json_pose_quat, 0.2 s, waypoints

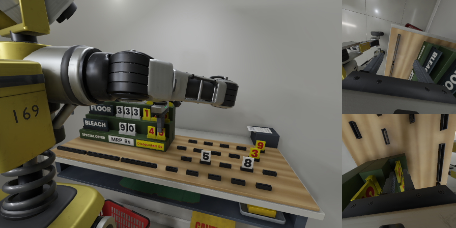R 419 -226 117, 4 -1 -100, -98 17 -4, 22. L 348 204 184, 0 0 -100, 98 -18 0, 80. Base. Camera -298 -344 399, 96 10 -28, 11 -99 2
{"right": {"position": [0.419, -0.226, 0.117], "rotation": [0.012, -0.644, 0.765, -0.018], "gripper": 0.022}, "left": {"position": [0.348, 0.204, 0.184], "rotation": [0.000, -0.767, -0.641, 0.001], "gripper": 0.080}, "base": [0.000, 0.000, 0.000]}

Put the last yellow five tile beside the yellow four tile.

{"right": {"position": [0.419, -0.225, 0.118], "rotation": [0.010, -0.644, 0.765, -0.013]}, "left": {"position": [0.348, 0.205, 0.184]}}
